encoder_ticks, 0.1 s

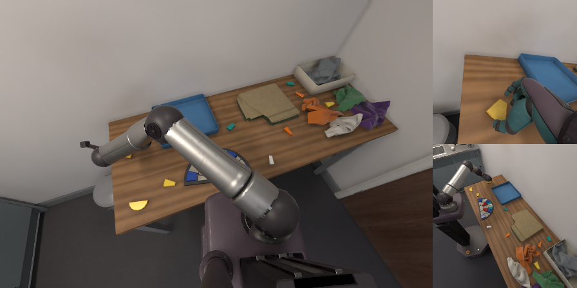R joints -50 74 31 61 94 -58 -42, 438 573 41, 10 27 -96, 94 -33 0, 40, tips 14 8 124, 15 84 125, 6 43 74, -10 40 66, -21 39 59. Torso joints 755. Base. Camera 8 152 803, 49 -4 -87, -7 -100 0
1478,2893,2399,2746,3112,1383,1566,40,14,8,124,15,84,125,6,43,74,-10,40,66,-21,39,59,755,0,0,2048

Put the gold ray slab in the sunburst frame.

1476,2900,2397,2742,3109,1385,1569,41,15,8,124,15,84,125,6,43,75,-10,40,66,-21,39,59,755,0,0,2048
